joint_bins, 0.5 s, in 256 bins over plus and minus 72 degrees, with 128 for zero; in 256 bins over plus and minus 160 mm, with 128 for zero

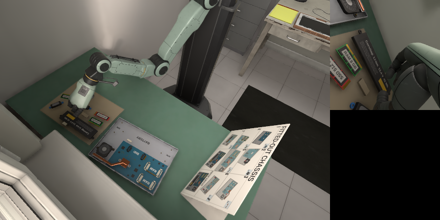R joints 23 32 91 4 -80 -44, 728 -276 70, 10 -44 -90, 98 22 0, 17, tips 22 31 129, 23 82 131, 7 52 90, -13 49 79. Torso joints 514. Base. Camera 991 291 836, -52 -24 -82, -51 86 7

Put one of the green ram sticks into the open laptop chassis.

150 135 110 152 134 102 38 128 128 128 128 128 128 128 128 128 128 128 128 128 128 128 128
